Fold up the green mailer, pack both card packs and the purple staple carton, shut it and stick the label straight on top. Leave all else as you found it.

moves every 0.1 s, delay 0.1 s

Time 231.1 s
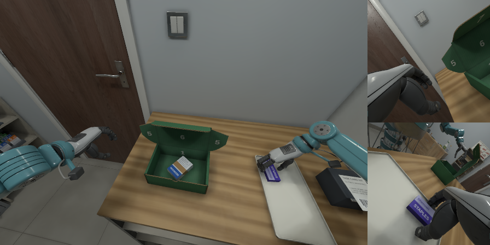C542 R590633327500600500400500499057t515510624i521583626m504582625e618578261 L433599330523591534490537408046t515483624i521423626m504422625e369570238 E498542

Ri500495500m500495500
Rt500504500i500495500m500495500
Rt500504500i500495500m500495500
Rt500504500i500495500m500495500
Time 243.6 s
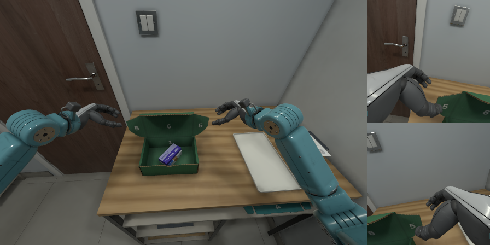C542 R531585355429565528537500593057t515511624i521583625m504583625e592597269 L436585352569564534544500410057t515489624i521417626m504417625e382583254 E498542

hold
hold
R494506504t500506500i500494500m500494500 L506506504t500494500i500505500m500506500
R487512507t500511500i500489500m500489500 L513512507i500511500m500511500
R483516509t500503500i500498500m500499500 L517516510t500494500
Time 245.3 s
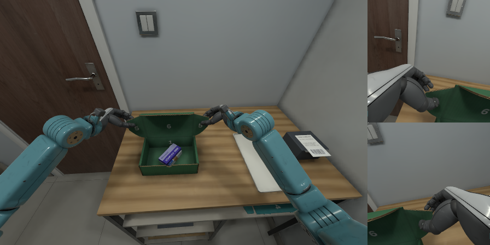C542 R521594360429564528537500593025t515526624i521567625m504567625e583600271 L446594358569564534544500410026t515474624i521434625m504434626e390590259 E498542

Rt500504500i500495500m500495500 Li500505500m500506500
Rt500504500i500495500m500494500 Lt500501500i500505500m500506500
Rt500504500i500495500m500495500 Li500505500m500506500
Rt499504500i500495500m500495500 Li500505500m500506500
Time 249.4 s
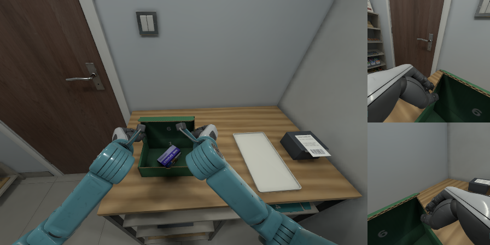C542 R510597342457565563582498558001t518539623i520557626m504553625e560609265 L458597340539565566586501449001t519466624i525446627m504454624e414606257 E498542

R495527487501494503500 L508526488502506497500t497483494i495517493m500504498
R495528489500494503500 L507527490501507497500
R495529491500494503500e517504482 L507527491501507498500
R497525492e515503485 L505523493500506498500t500482494i492520492
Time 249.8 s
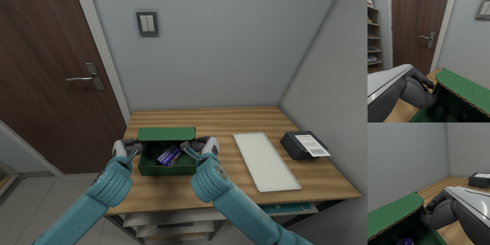C542 R510603337453560564580498560002t518539623i520558626m504555626e567612256 L458604335542560568585501447002t517467624i527445627m504454624e409608246 E498542

R499520495499495502500e510502486 L504518495499506499500
R499514498e506502489 L502512497
R499510499 Lt503481493i493521491
hold
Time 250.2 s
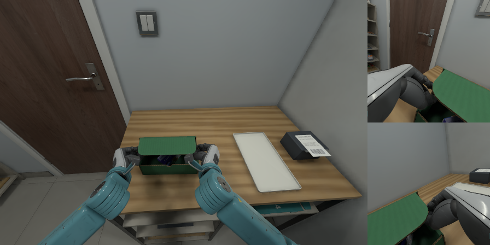C542 R511611334449558564578499563003t518538623i520559626m504555626e570614250 L458611332545558568583502444003t514467624i525446627m503453625e405608239 E498542

hold
Lt505481494
Lt503486496i495516494m501504498
L502501500t501495499i498505498m500501499
L499499500t499500500i501499500m500499500
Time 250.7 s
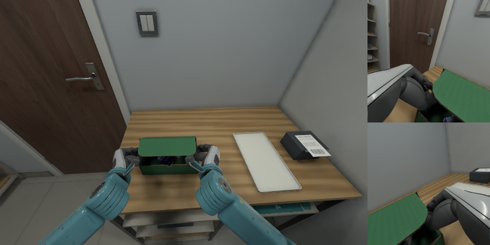C542 R511611334449558564578499563003t518538623i520558626m504555626e571614249 L458612332546558567582501443003t515468624i523447627m504453625e405608239 E498542

Lt499501500
L500499501t500501499i502495501m500497500
Lt500500499i501496500m500497500
Lt500503499i501489500m500492500
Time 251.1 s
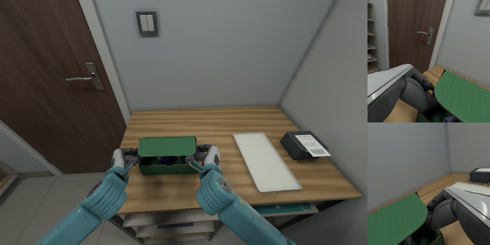C542 R511611334449558564578499563003t518539623i520558626m504554626e571614249 L457611332547559566581500442008t514472624i524446627m504451625e404607239 E498542

Lt501510500i501481498m500486500
Lt502517500i498476495m500482500
Lt502520500i498479497m500481501
Rt499516494i500486495 L500501498t501516500i497486500m500479501
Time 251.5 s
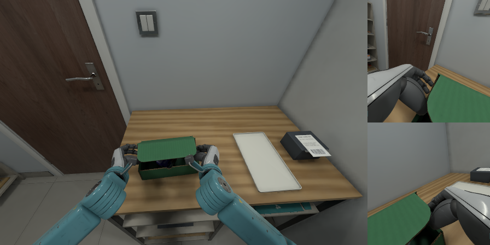C542 R511611334449558563577499563000t518539623i520556626m504553625e571614249 L457611332547559566581500441039t515484624i524426624m504435625e403607239 E498542

R499503500 L499499488t500507500i498494501
L497498478t499500500i499499501e490496486
L491496478499504502500t500496500
L485494484498509504500t500496501
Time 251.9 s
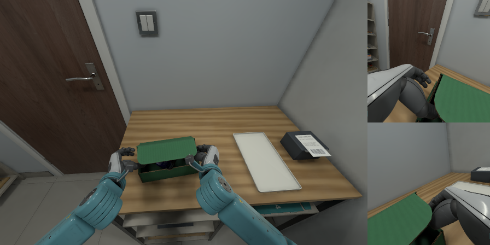C542 R511612334448558563577500564000t518539623i520556626m504552625e571614249 L456611326548559565581500441062t515494624i521417625m504417625e402606236 E498542

L479491496496513505500t500496501
L476490506495516506500t500498500
L476489511495518507500
L478488511496518508500
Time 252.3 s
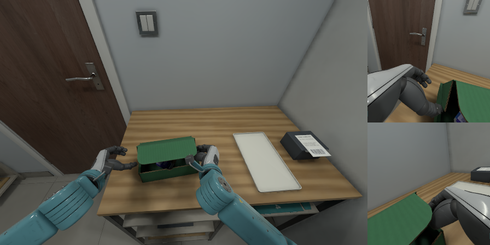C542 R511612334448558563577500564000t518539623i520556626m504552625e571613249 L448607324554566551567503426058t515490625i522417625m504417625e386595235 E498542

L484486511495518508500
L491484510495518507500
L498482509495517507500
L503481508495517507500
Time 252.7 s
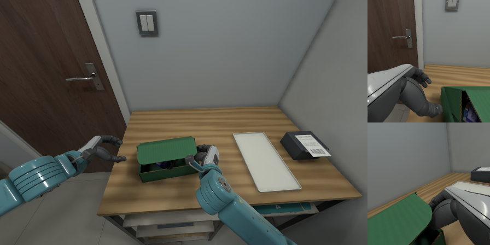C542 R511612334448558563577500564000t518539623i520556626m504552625e571614249 L442601328557575532545504411058t515490624i522417625m504417625e373577240 E498542

L507479508495518507500
L509479508495518507500
L512479508495518507500
L513480507495518507500
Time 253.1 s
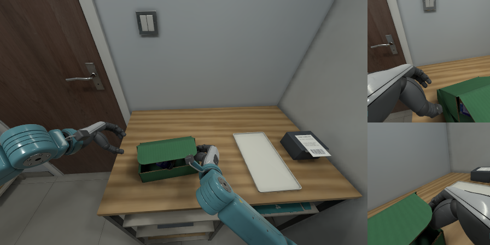C542 R511612334448558563577500564000t518539623i520556626m504552625e571614249 L444594330555582515524501403058t515490624i522417625m504417625e372570249 E498542

L516481507496518507500
L521482507496518507500
L532487507495517507500
L541492506495516507500
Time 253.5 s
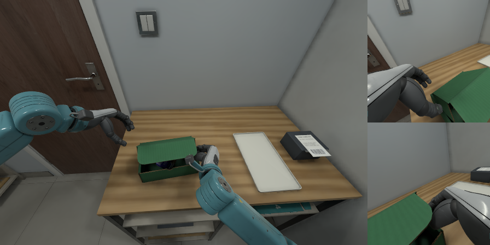C542 R511612334448558563577500564000t518539623i520556626m504552625e571614249 L452585333546588494496495400058t515490624i522417625m504417625e377568263 E498542

L548497505496516507500
L551500505497515506500
L552502504497514506500e540495537
L548505503497512505500
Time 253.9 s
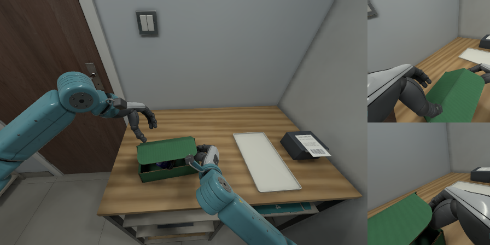C542 R511612334448558563577500564000t518539623i520556626m504552625e571614249 L472584334535591479474488404058t515490624i522417625m504417625e392569281 E498542

L536512500498508503500
L522518497499504501500
L511520495
L507518495500501500500
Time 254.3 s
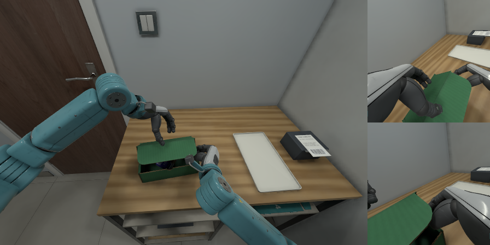C542 R511612334448558563577500564000t518539623i520555626m504552625e571614249 L485590333528592473465484408058t515490624i522417625m504417625e405569289 E498542

L504511496
L501504499500500500500
Rt499517493
Lt500499500
hold
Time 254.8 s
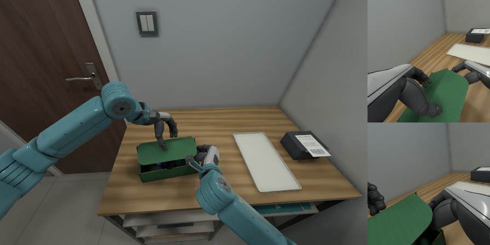C542 R511612334448558563577500564000t518539623i520556626m504552625e571614249 L487593332528592473464484408058t516490624i522417625m504417625e405572288 E498542

Lt499499500
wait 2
L500501501
hold
Lt499498501
hold
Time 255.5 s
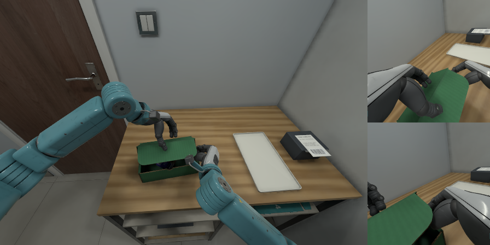C542 R511612334448558563577500564000t518539623i520556626m504552625e571614249 L487594332528592473465483408058t516490624i522417625m504417625e405572288 E498542

Lt498498500
hold
Lt498498499
R499502500499499500500t500508497i500493498m500497499 L499500498501497500500
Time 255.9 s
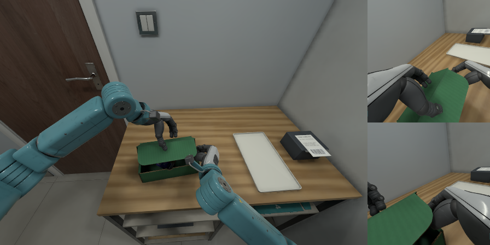C542 R511612334448558563577500564000t518539623i520556626m504552625e571614249 L487594332528592473465483408058t515490625i522417625m504417625e405572288 E498542

R500501500500500500500t499500500i500499500m500499500 L498500493503491500500
R500500500t500499500i500501500m500501500 L499501489504488500500
Rt500499500i500502500m500502500 L500504489503489500500
Rt500499500i500502500m500503500 L500504493502493499500
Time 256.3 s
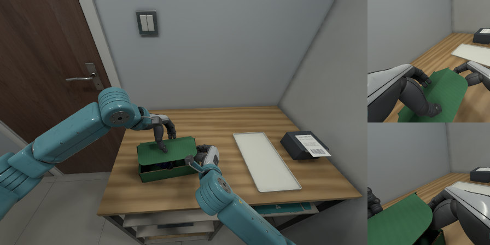C542 R511612334449558563577499563003t518537623i520557626m504553626e571614249 L486594329531593480476487404056t514488624i522417625m504417625e404573287 E498542

Rt500498500i500503500m500503500 L500503497t501500500
R500500500t499490500i500510499m500512500 L500501499500499500500t501501500
Rt498484501i500514499m500515500 Lm501501500
Rt498480501i500516499m500518500
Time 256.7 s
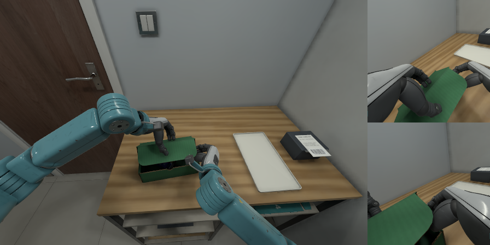C542 R511612334448558563577500564016t518532624i521564626m504561625e571614249 L486595328532593483481489403057t515488624i522417625m504416625e403574285 E498542

Rt498480501i500516500m500518500
Rt499484500i500514500m500516500
Rt499492500 Lt500501501
hold
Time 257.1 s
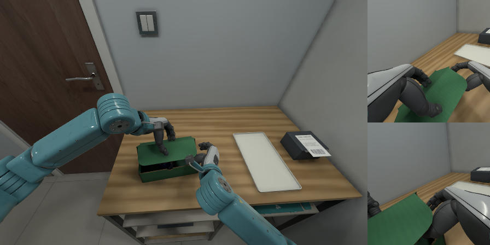C542 R511612334448558563577500564058t515509625i521583625m504583626e571614249 L486595328532593483481489403057t515489624i522417625m504416625e403574286 E498542

Lt500501500
Lm500502500
Lt500498500i499503501
Lt500494499i499505500
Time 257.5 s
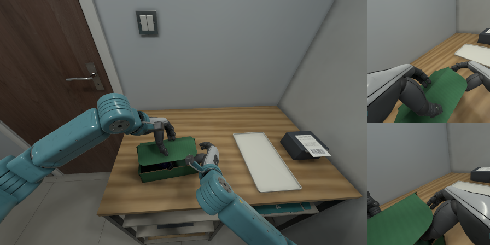C542 R511612334448558563577500564062t515508625i521585625m504585625e571614249 L486595328532593483481489403058t515490624i522417625m504416625e403574286 E498542

R500500498t500497500i501503500m500503500 Lt500494500
R503499489t500492500i501508500m500508500
R506499478i500507500 Lt500496500i500504500m500504500
R508498474500498499500 Lt500498500i500503500
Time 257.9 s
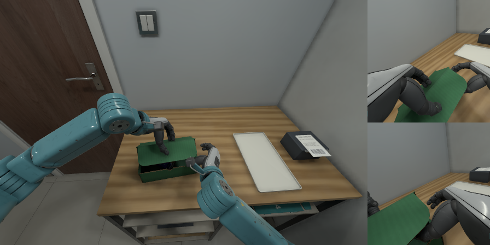C542 R512611330448558563577500564072t515503625i521591625m504590626e571614247 L486595328532593483481488403052t515486624i521421625m504417625e403574285 E498542

R508498476501494498500e522497486 Lt500499500i500502500
R508499485502489496500e532492495 L500501500t500501500
R508500494502485494500
R508500500502483493500 Li501500500m500501500
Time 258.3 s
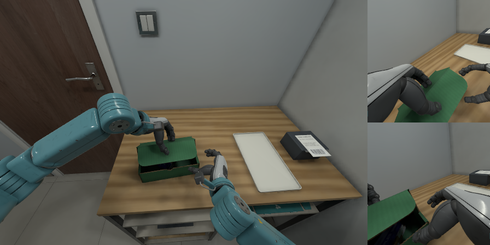C542 R514611322445559559571496570078t515500625i521593625m504593625e580613242 L486595328532593483481489403050t516485624i521422625m504418626e403574286 E498542

R507499502503482493500 Lt500501500
R507498503503482493500 Li500499500
R507499502502482493500 Lt500501500
R507499502502482493500e535473514
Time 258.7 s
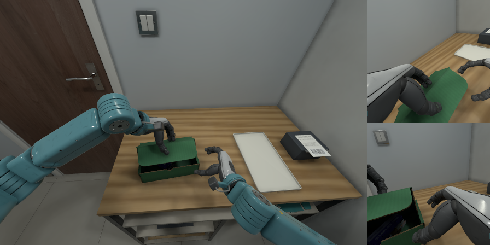C542 R517611322437564545548486587078t515500625i521593625m504593625e595606245 L486595328532593483481489403051t516486624i521422625m504419626e403574286 E498542

R507499502503482493500e533471514
R507499503503482493500
R506500503502482493500
R506500502502482493500 Lt499501500
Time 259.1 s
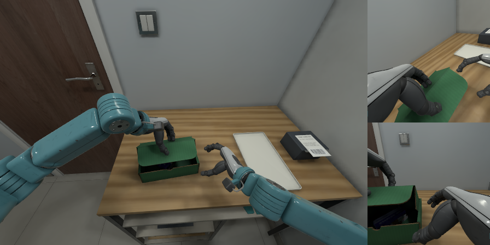C542 R520611323434569530522479595078t515500625i521593625m504593625e609594250 L486595328532593483481489403052t516486624i521421625m504419626e403574286 E498542

R506499502503482493500
R506499502503482493500
R505499502502482493500
R506499502502483493500
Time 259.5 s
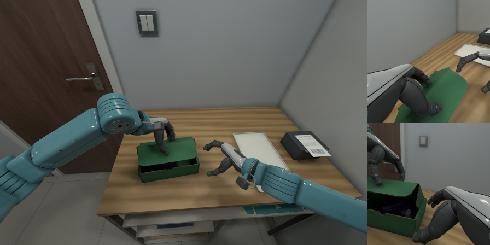C542 R522611323435574518498475597078t515500625i521593625m504593625e618582255 L486595328532593483481489403052t515487624i521421625m504419626e403574286 E498542

R506499502502483493500
R505499502502482493500
R505499502502482493500
R505499502502482493500
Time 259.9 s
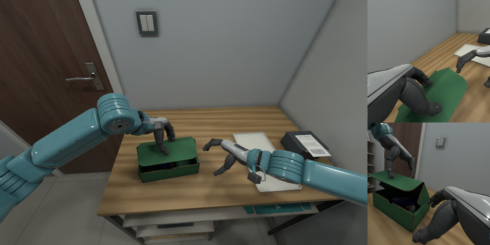C542 R525610323442581503468474591078t515500625i521593625m504593625e622570261 L486595328532593483481489403052t515487624i521421625m504419626e403574286 E498542

R505499502502482493500
R505499503503482493500e498468520
R506499504503483493500e496474518
R506499507503483492500e494486515
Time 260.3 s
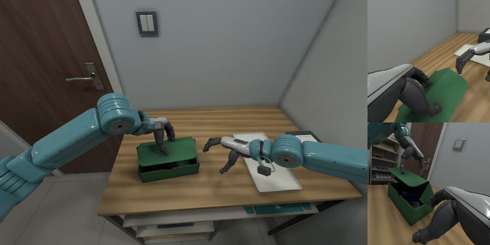C542 R528610324451587492443475578078t515500625i521593625m504593625e623558269 L486595328532593483481489403052t515487624i521421625m504419626e403574286 E498542

R505499510504482492500
R505497517505483492500
R505497524507484491500
R505497530508485491500
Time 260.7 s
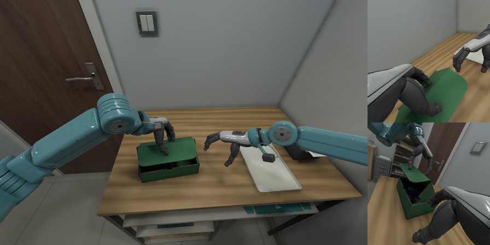C542 R531610329464592487424478561078t515500625i521593625m504593625e620555275 L486595328532593483481489403052t515487624i521421625m504419626e403574286 E498542

R504497533509485491500
R500496535510485492500
R496496535511485494500
R492496535512485495500e472500525
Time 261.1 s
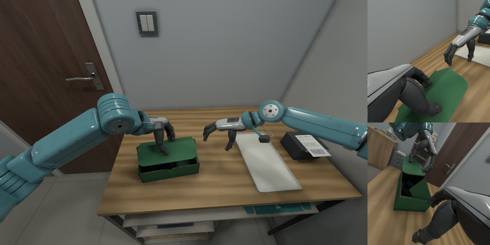C542 R532608344477597493410481540078t515500625i521593625m504593625e611556284 L486595328532593483481488403052t515487624i521421625m504419626e403574286 E498542

R489497535512485496500
R484498535511485496500
R477502532510485497500
R466507527509485497500
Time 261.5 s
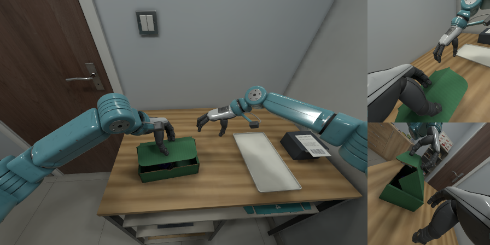C542 R527608358483598504403482516078t515500625i521593625m504593625e598557294 L486595328532593483481488403053t515487624i521421625m504419626e403574286 E498542

R457513520507485497500
R451515513504487496500
R449516505502490496500
R451514497502493496500e450498506
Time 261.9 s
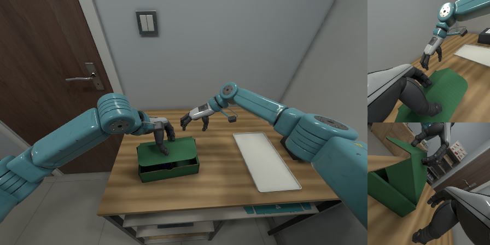C542 R509613366485599508401486494078t515500625i521593625m504593625e574559303 L486595328532593483481488403053t515488624i521421625m504419626e403574286 E498542

R455512490502495495500
R465508489502497495500
R474506491
R487503496500500499500
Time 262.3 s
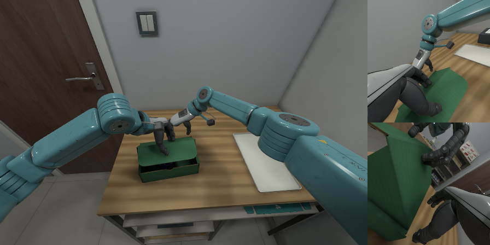C542 R492617363491599510401493487078t515500625i521593625m504593625e557559305 L486595328532593483481488403053t515488624i521421625m504419626e403574286 E498542

hold
R500500500
hold
hold
